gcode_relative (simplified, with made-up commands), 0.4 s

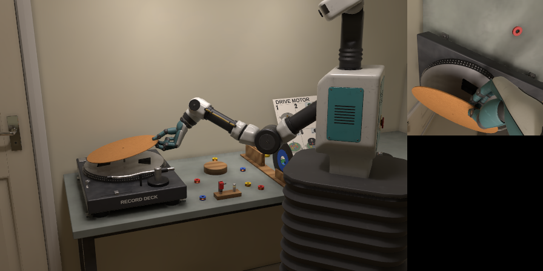R 734 -116 187, 86 50 -13, -14 -1 -99, 0, tips 15 40 124, 24 51 125, 6 52 124, -10 43 56, -22 42 51. Base. Camera -150 1325 716, 40 -87 -29, -91 -42 -1

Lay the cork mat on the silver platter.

G91 G1 X-0.7 Y0.0 Z-18.6 A-2.1 B0.3 C0.3 S0.0
